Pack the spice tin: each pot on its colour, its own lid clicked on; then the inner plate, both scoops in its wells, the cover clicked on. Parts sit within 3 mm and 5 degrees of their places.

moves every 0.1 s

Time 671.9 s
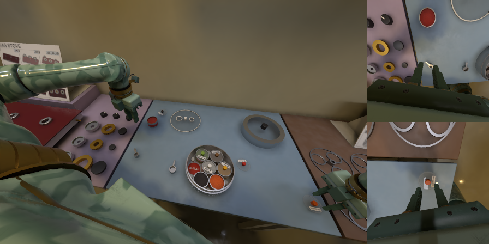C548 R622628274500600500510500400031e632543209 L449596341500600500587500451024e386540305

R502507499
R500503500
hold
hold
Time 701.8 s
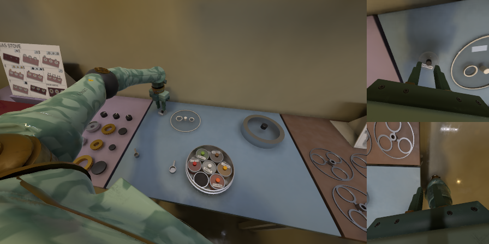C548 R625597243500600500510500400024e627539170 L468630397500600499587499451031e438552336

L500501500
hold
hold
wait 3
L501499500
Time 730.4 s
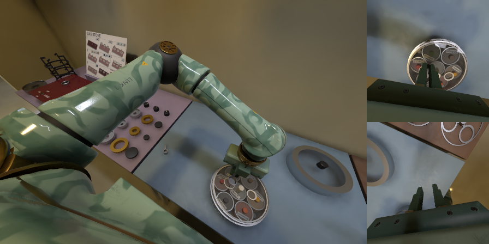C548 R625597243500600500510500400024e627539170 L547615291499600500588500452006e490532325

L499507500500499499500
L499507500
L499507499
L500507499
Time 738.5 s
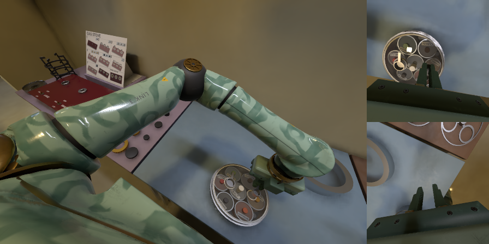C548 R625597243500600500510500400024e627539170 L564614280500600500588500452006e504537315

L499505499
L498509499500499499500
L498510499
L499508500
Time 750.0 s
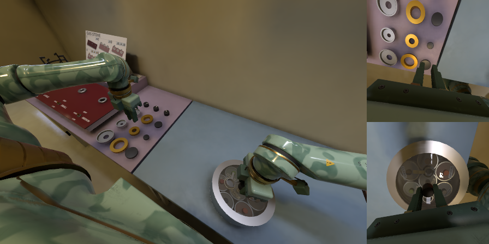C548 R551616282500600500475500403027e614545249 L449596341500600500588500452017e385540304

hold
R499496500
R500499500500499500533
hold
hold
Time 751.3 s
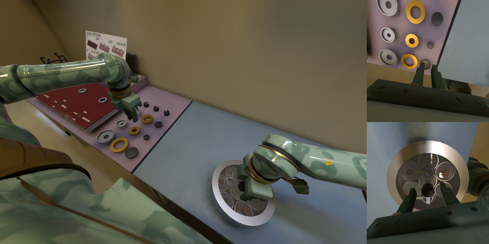C548 R552616282500600500475500403060e615545250 L449597341500600500588500452017e386540305

hold
hold
R501488500500500500530
R501475499
R503466498
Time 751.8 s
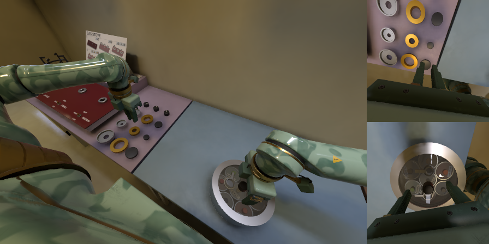C548 R552611282500600500475500403090e615542249 L449597341500600500588500452017e386540304

R506463497
R511460496
R515462493
R522470490
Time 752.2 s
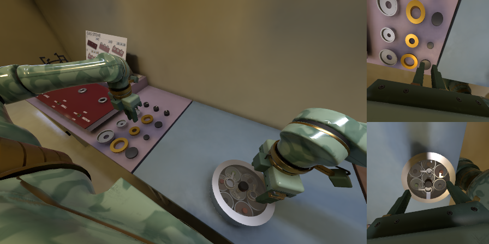C548 R556595280500600500475500403090e619532244 L449597341500600500588500452017e386540304

R529478488
R534487485
R537494484
R536498485
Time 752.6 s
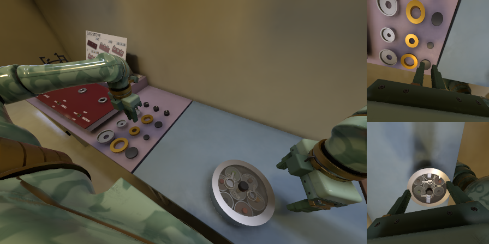C548 R568588275500600500475500403090e626528228 L449597341500600500588500452017e386540304

R532500487
R524500490
R516500493
R508500496
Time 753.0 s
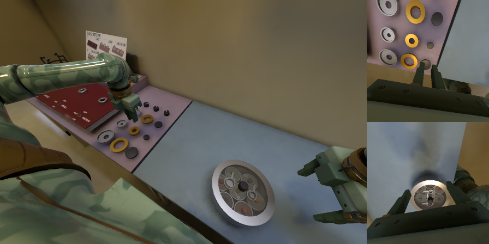C548 R581588270500600500475500403090e630528217 L449597341500600500588500452017e386540305

hold
hold
hold
hold
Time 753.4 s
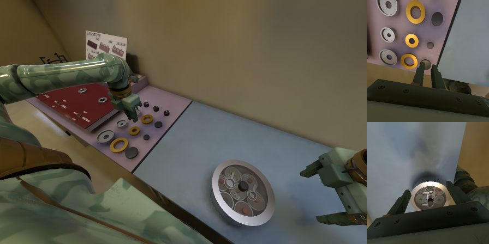C548 R581588270500600500475500403090e630528216 L449597341500600500588500452017e386540304

hold
hold
hold
hold
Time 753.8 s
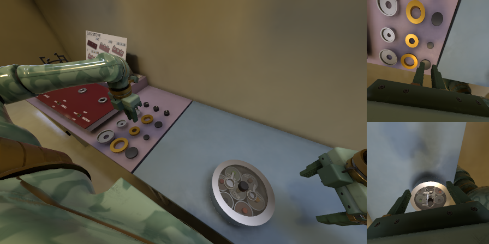C548 R581588270500600500475500403090e630528216 L449597341500600500588500452017e386540305

hold
hold
hold
hold
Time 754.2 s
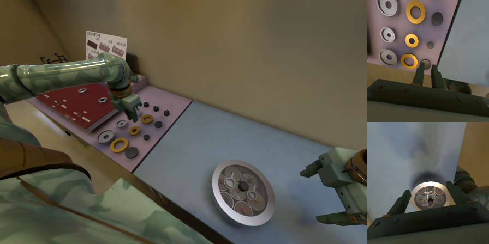C548 R581588270500600500475500403090e630528216 L449597341500600500588500452017e386540305

done
